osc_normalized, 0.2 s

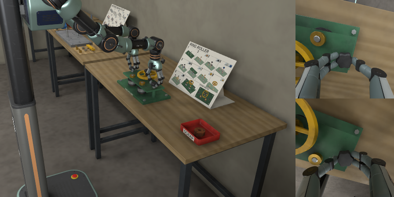R 598 -133 965, 0 0 -100, 38 -92 0, 30, tips 0 -23 145, 12 24 146, -12 24 146. L 593 147 966, 0 1 -100, -14 99 1, 30, tips 0 24 145, 12 -23 146, -12 -23 146. Base. Camera -240 -1551 1687, 44 78 -45, 88 -48 3

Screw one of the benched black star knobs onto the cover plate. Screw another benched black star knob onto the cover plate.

[0.001, 0.002, -0.001, -0.003, -0.002, -0.670, 0.76, 0.000, 0.000, 0.000, 0.000, 0.000, 0.000, 0.000, 0.000, 0.000, -0.003, 0.002, -0.001, -0.004, 0.002, -0.655, 0.76, 0.000, 0.000, 0.000, 0.000, 0.000, 0.000, 0.000, 0.000, 0.000, 0.000, 0.000, 0.000]
